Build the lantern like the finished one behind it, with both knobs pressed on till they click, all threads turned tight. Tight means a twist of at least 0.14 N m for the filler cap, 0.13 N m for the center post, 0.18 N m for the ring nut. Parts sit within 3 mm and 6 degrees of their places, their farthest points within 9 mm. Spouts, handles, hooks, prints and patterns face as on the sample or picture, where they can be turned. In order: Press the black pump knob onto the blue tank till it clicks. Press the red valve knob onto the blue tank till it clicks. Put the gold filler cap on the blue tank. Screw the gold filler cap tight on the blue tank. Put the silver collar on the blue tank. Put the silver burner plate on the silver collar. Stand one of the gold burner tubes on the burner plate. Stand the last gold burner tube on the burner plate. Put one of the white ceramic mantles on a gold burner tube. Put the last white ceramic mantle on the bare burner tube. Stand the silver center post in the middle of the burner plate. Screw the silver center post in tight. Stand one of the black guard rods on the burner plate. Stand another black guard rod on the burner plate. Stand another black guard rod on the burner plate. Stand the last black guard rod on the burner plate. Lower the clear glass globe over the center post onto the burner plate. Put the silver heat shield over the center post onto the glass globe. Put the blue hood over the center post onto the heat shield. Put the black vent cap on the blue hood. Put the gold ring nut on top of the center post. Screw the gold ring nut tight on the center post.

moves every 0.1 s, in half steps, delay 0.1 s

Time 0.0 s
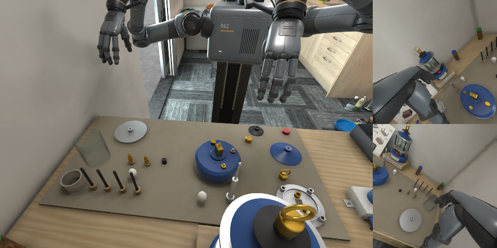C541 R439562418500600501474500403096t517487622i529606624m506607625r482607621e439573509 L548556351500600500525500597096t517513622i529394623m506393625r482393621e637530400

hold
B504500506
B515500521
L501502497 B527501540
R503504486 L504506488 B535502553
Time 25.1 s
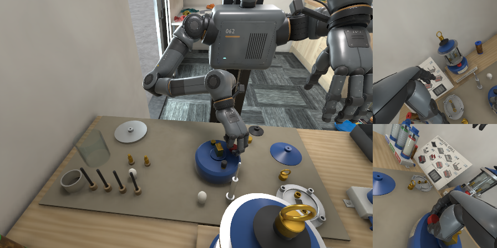C541 R538618353502600494536494407019t517529623i525564625m506565624r486543557e464602434 L571556332500600500508500600096t517513622i529394623m506393625r482393621e651530397

Rt504533486i498480492m500482492
hold
R500502500
R500508500
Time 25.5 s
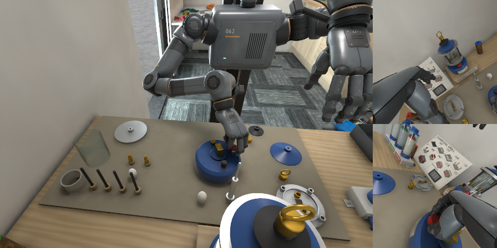C541 R538618353502600494536494407019t516529623i525564625m506565624r486543557e464602434 L571556333500600500508500600096t517513622i529394623m506393625r482393621e651530397

R500516500
R500520500t506536484i498479492m500481491
R500528500502500500500t507540481i498477491m500479490
R500536500t508544477i498475489m500477488
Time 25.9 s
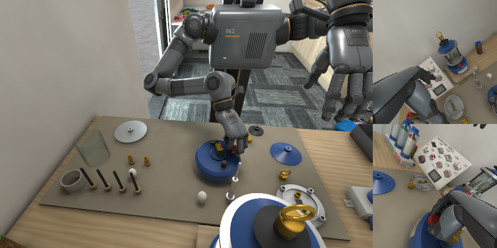C541 R538619353502600493536492407019t516529623i525564624m506565624r486543557e464602435 L571555333500600499508501600096t517513622i529394623m506393625r482393621e651530397

R500540500t508546474i498474488
R500540500
Ri498474489
hold
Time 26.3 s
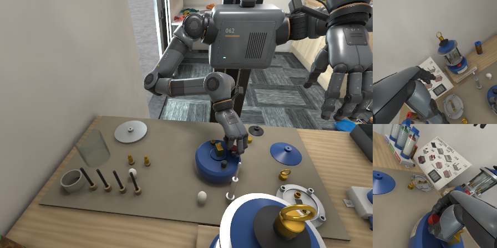C541 R538619353503600492536491407018t515530622i525563624m506565623r486543557e464603436 L571555334500600499508501600096t517513622i529394623m506393625r482393621e651530397

hold
R500528498
R500516498
R500506498
R502498500
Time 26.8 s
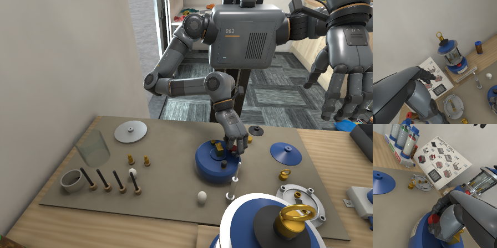C541 R538619353503600493536492407018t515530622i525563624m506565623r486543557e464603435 L571555333500600499508501600096t517513622i529394623m506393625r482393621e651530397

R502496500
hold
hold
Rt504526490i499486495m500487495
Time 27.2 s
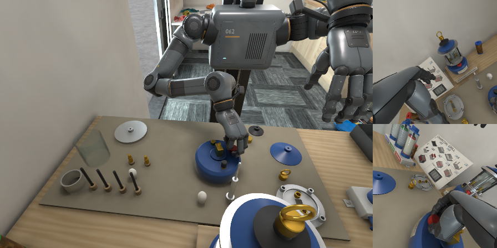C541 R538619353503600494536494407019t515530622i525563624m506565624r486543557e464603435 L571555333500600500508500600096t517513622i529394623m506393625r482393621e651530397

Rt500499500i500499500m500499500
Ri500501500m500501500
Rt500499500i500502500m500502500
Rt500500499i500502500m500502500
Rt500499500i500503500m500502500
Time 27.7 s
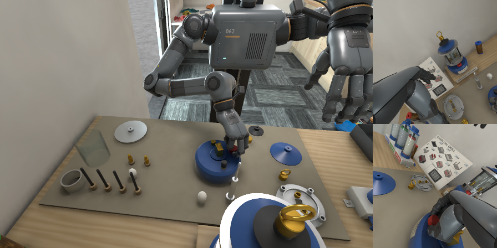C541 R538619353503600494536494407025t515526623i525566625m506568624r486543557e464603435 L571555332500600500508500600096t517513622i529394623m506393625r482393621e651530397

Rt501492500i501509500m500509500r500498504
Rt502489501i501510500m500512500r500498506
Rt502492501m500508500r500498507
Rt501497500m500501500r500499505
Rm500497500r500499504
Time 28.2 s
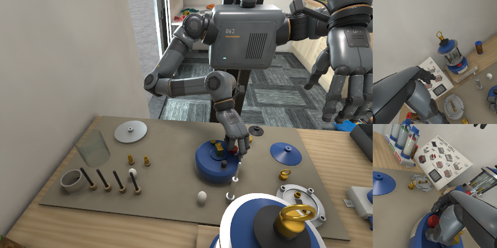C541 R538618353503600494536494407044t516517623i526575625m506579624r487541562e464603435 L571555333500600500508500600096t517513622i529394623m506393625r482393621e651530397

Rt500501500
Rr500500502
hold
hold
R500480500
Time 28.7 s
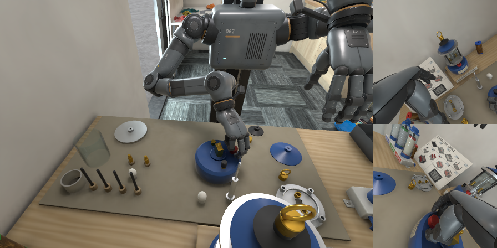C541 R538618353503600494536494407043t517517623i526576625m506576624r487540567e464603435 L571555333500600500508500600096t517513622i529394623m506393625r482393621e651530397

R500462502500498500500t500499500i500501500m500502500
R508462510500486500500
R517476521500474502500
R520492524500466502500
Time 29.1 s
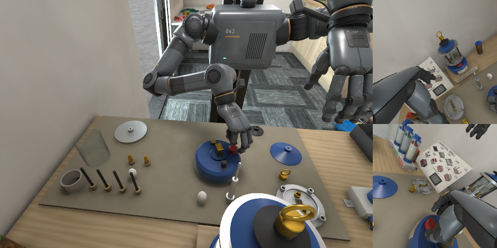C541 R539612355503600494543494410044t517517623i526577625m506578625r487540567e464601433 L571556332500600500508500600096t517513622i529394623m506393625r482393621e651530397

R522506524502464502500
R522512524502466502500
R522514524500466502500
R522514526500464502500
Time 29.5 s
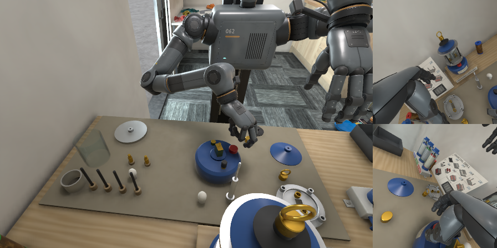C541 R544613360502600496564495424045t517516623i526577625m506578625r487540567e462599432 L571556333500600500508500600096t517513622i529394623m506393625r482393621e651530397

R522514526502464502500
R522512524502466502500
R522512524500466502500
R522514524500464502500
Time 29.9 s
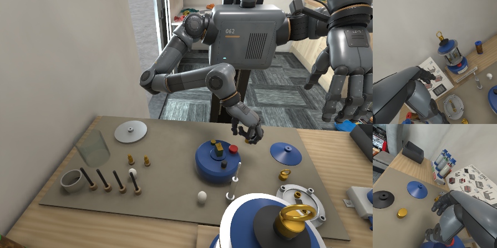C541 R549616365502600497583497444045t517516623i526577625m506578625r487540567e461598432 L571555333500600500508500600096t517513622i529394623m506393625r482393621e651530397

R522514526502464502500
R522512526502466500500
R522512524500466502500
R522514524500466502500
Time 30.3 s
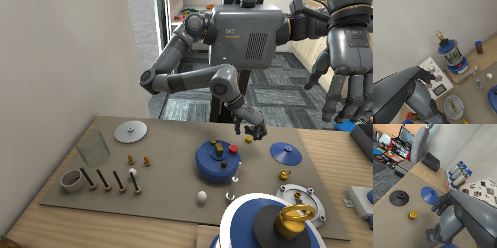C541 R554619371502600498595498467045t517516623i526577625m506578625r487540567e462596430 L571556333500600500508500600096t517513622i529394623m506393625r482393621e651530397

R522514524502466502500
R522512524502464502500
R522512524500466502500
R519510520500474502500
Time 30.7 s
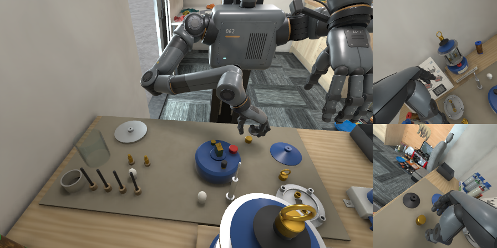C541 R559622376500600499600500494045t517516623i526577625m506578625r487540567e464595426 L571556333500600500508500600096t517513622i529394623m506393625r482393621e651530397

R511506514502480502500
R506504507
hold
hold
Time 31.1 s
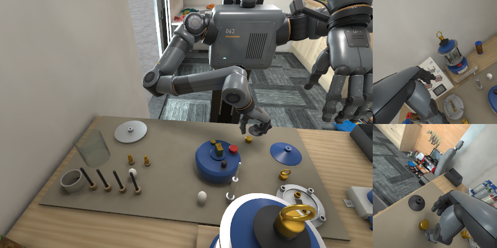C541 R561623379500600500600500506045t517516623i526577625m506578625r487540567e467595423 L571556333500600500508500600096t517513622i529394623m506393625r482393621e651530397

hold
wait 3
R498516502
R497532505
R497538505
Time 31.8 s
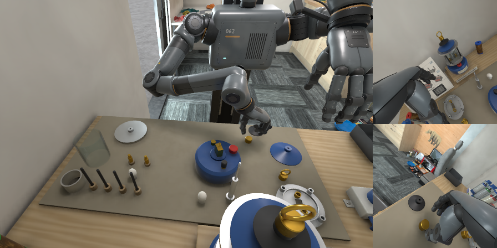C541 R561624379500600500600500505045t517516623i526577625m506578625r487540567e467595424 L571556332500600500508500600096t517513622i529394623m506393625r482393621e651530397

R499538504t500503500i500497500m500497500
R500534502500498498500t500504500i500498500m500498500
R500524500t501510499i500495499m500496499r500500498
R500514500500500500500t500502500i500498500m500499500r500499500
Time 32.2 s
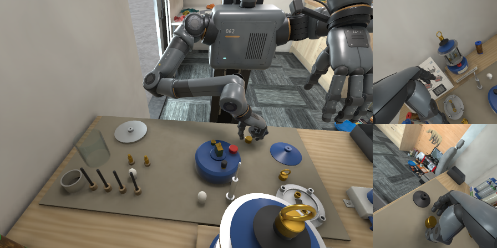C541 R560632379500600500600500506041t517518624i526575625m506576624r487540567e466598427 L571555333500600500508500600096t517513622i529394623m506393625r482393621e651530397

Rt500498500i500499500r500500501
Ri500501500r500500501
Rt500501500i500498500m500498500
Rt500504500i500495500m500495500
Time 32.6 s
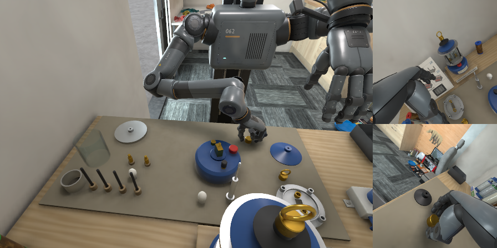C541 R560634379500600500600500506038t517520623i526574625m506575624r487540567e466599427 L571556333500600500508500600096t517513622i529394623m506393625r482393621e651530397

hold
Rt500504500i500495500m500495500
Rt500504500i500495500m500495500
Ri500495500m500495500
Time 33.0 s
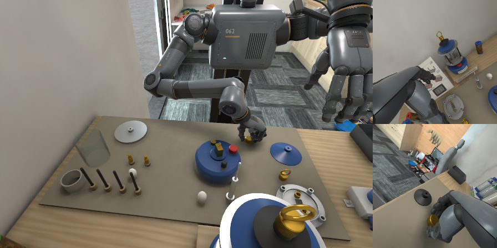C541 R560634379500600500600500506029t517524623i525569625m506570624r487540567e466598427 L571556333500600500508500600096t517513622i529394623m506393625r482393621e651530397

Rt500504500i500495500m500495500
Rt500504500i500497500m500495500
Rt500499500i500501500m500495500
Rt500504499i500497499m500499499
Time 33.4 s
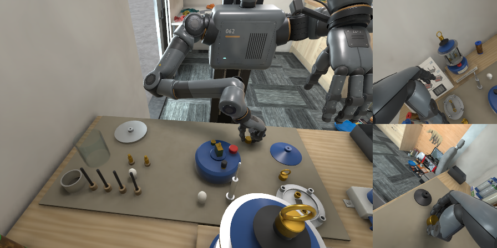C541 R561634379500600500600500506022t517526624i525564625m506564625r487540567e466598427 L571556333500600500508500600096t517513622i529394623m506393625r482393621e651530397

Rt501512497i499494498m500496498r500500498
Rt501516496i499492498m500495497r500500497
Rt501512497i500494498m500496498
Rt502513497i499493498m500495498r500500497
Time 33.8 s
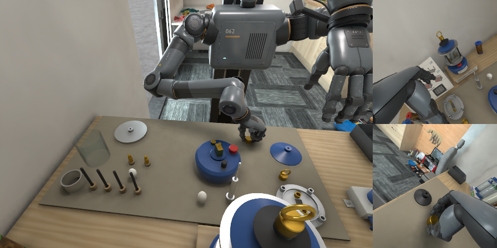C541 R560634379500600500600500506020t516528623i525564624m506564624r487540565e466598427 L571556332500600500508500600096t517513622i529394623m506393625r482393621e651530397

Rr500500497
hold
Rr500500497
hold
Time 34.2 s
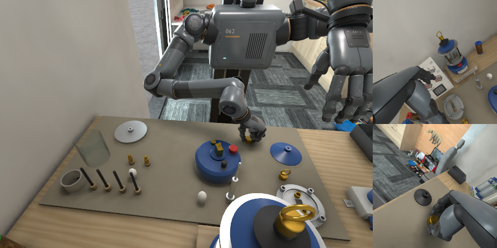C541 R560634379500600500600500506019t516528623i525563624m506564624r487540561e466598427 L571556333500600500508500600096t517513622i529394623m506393625r482393621e651530397

hold
R498480498500498500500r500501497
R491460496500494500500
R473454488498484500500
R455456482500472500500t502513496m500494498r500501499
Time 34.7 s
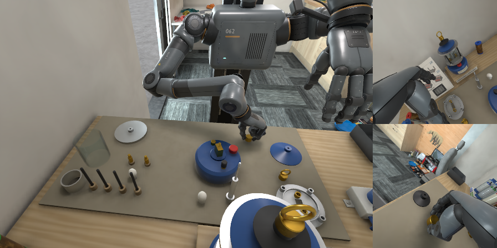C541 R560630379500600500600500508019t516528623i525564624m506564624r487541558e466597426 L571556333500600500508500600096t517513622i529394623m506393625r482393621e651530397

R443458476500466500500t502515496i499492498m500493498
R441462474500464500500t503517495i499491497m500492497r500502499
R443466476500464502500t503518495i499490497
R443466476502464502500
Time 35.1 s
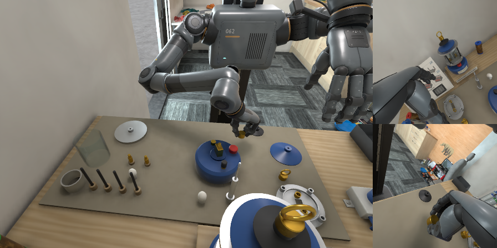C541 R548621374501600499595500531019t517528623i525564625m506564624r486542557e463590422 L571556332500600500508500600096t517513622i529394623m506393625r482393621e651530397

R443464476502464502500
R443464474500466502500
R443466474500466502500
R443468476500464500500e497456478
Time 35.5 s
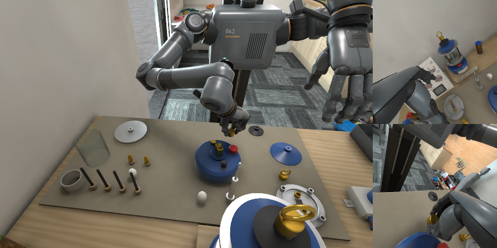C541 R536614369500600500583500555019t517528623i525564624m506563624r486543556e463583418 L571556332500600500508500600096t517513622i529394623m506393625r482393621e651530397

R443472476500464500500e491440477
R446482477500468502500e491436479
R464504486500478502500e493456489
R482522492e495478497
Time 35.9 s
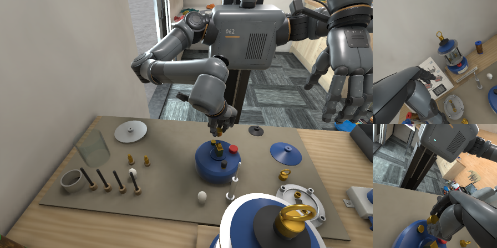C541 R524608364501600500566500575019t517528623i525564624m506563624r486543556e461572414 L571556332500600500508500600096t517513622i529394623m506393625r482393621e651530397

R493520497500496500500e498490498
R500508500
hold
hold
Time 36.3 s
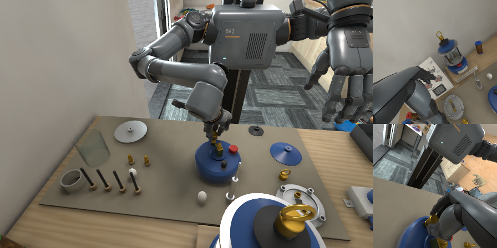C541 R521611363501600500562500578019t517528623i525564624m506563624r486543556e461569413 L571556332500600500508500600096t517513622i529394623m506393625r482393621e651530397

hold
hold
hold
R500510500502500500500
R498522500
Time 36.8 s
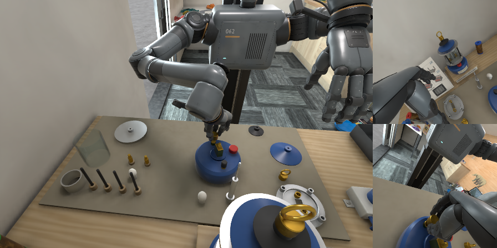C541 R522612363500600500562500578019t517528623i525564624m506563624r486543556e461569413 L571556332500600500508500600096t517513622i529394623m506393625r482393621e651530397

R498522500502500498500
R500518500
R500516500
R500514500
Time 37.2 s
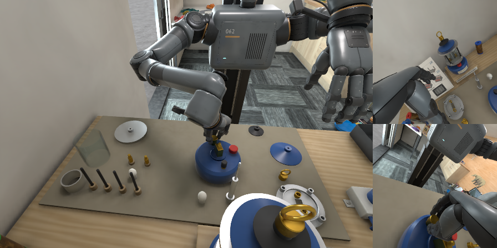C541 R522617363502600501562498578019t517528623i525564624m506563624r486543556e461571413 L571556332500600500508500600096t517513622i529394623m506393625r482393621e651530397

R500508500
hold
hold
hold
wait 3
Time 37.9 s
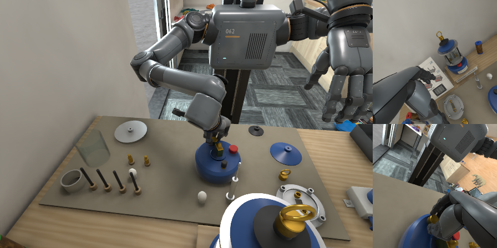C541 R522618363502600501562498578019t517529623i525564625m506563624r486543556e461572414 L571556333500600500508500600096t517513622i529394623m506393625r482393621e651530397

hold
R500502500498500502500
R500506500497500503500
Rt501517495
R498504500500506500500
R500506498500538500500
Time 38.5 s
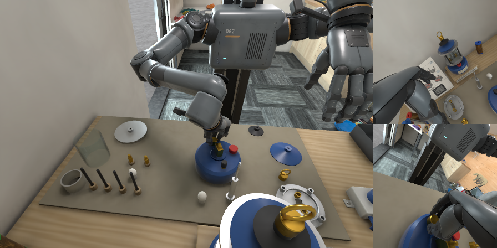C541 R522618363500600499562500578019t517528623i525564624m506563624r486543556e461572414 L571555333500600500508500600096t517513622i529394623m506393625r482393621e651530397

R500506498500574500500
R498504500500592500500e444498560
R498506498500596498500
R498506498500594498500
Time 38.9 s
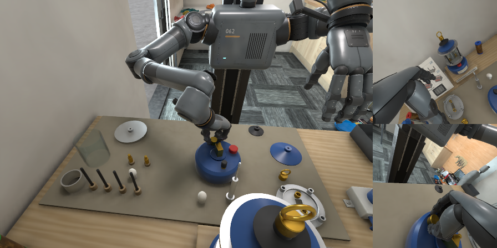C541 R522618363499600500590501544018t516529623i525564624m506563624r486543556e453572422 L571555333500600500508500600096t517513622i529394623m506393625r482393621e651530397

R498504498500588498500
R498504498500556498500
hold
Rt504517495
